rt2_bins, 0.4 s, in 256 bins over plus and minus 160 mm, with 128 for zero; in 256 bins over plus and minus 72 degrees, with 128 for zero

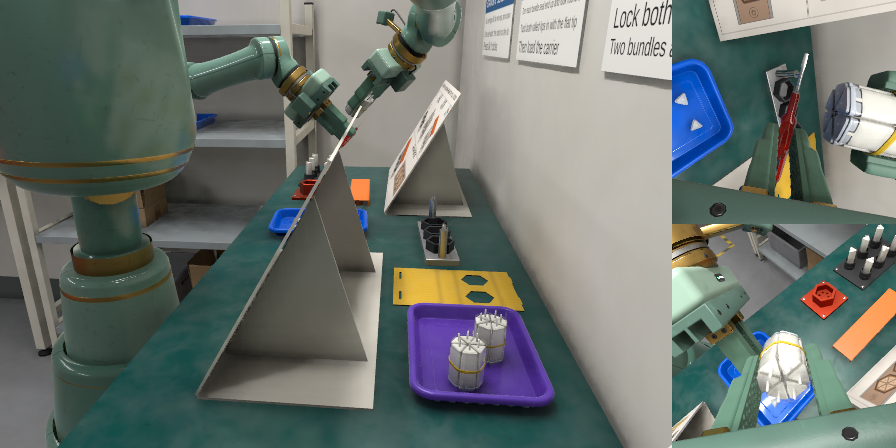R 484 -51 256, -21 70 -69, 96 30 1, 36. L 450 -46 195, 51 -52 -69, 21 -70 68, 12. Base. Camera -136 -860 360, 53 78 -33, 82 -57 -1

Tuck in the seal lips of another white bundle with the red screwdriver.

0 121 77 166 123 127 127 194 128 128 128 128 128 128 255 128 128 128
